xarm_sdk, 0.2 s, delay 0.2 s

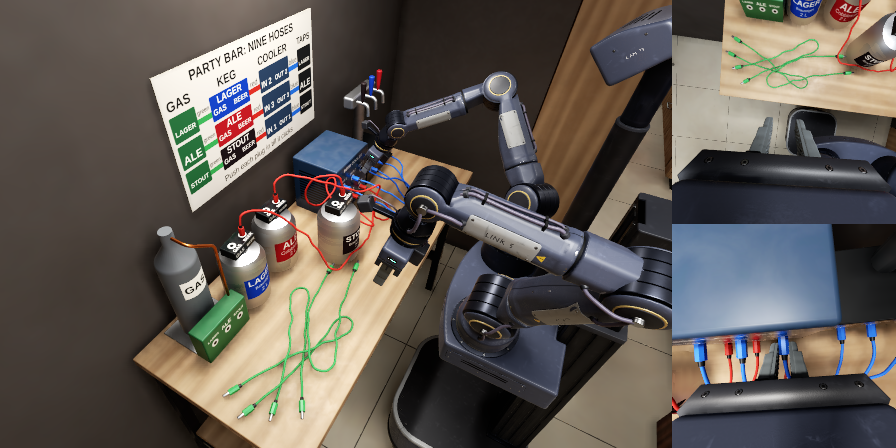R 605 -277 925, 42 -1 -91, -2 -100 0, 14. L 275 329 1163, 26 1 -97, 4 -100 0, 31. Base. Camera 106 814 1759, 36 -64 -68, -86 -50 1
right.set_servo_cartesian([604.8, -276.7, 925.2, -179.9, -25.0, -1.3])
right.set_gripper_position(106)
left.set_servo_cartesian([275.0, 328.9, 1163.3, -179.9, -15.0, 2.4])
left.set_gripper_position(241)
base.move(0.0, 0.0, 0.0)

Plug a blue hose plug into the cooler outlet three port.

right.set_servo_cartesian([602.4, -276.4, 924.0, -179.8, -25.7, -1.4])
right.set_gripper_position(0)
left.set_servo_cartesian([276.4, 328.8, 1163.1, -179.9, -15.0, 2.4])
base.move(0.4, 0.0, 0.0)
